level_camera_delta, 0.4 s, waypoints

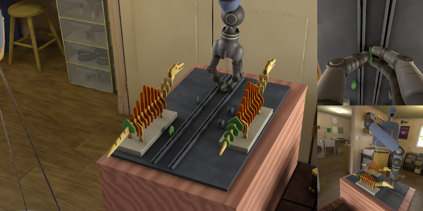R 187 883 1541, -9 99 4, 88 10 -47, 0, tips 0 -12 176, 15 12 177, -15 11 178. Base. Camera 927, -3 53 85, 100 5 0

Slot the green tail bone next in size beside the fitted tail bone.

R502500499491500484499t500507497i500495498m500494498 B500500500
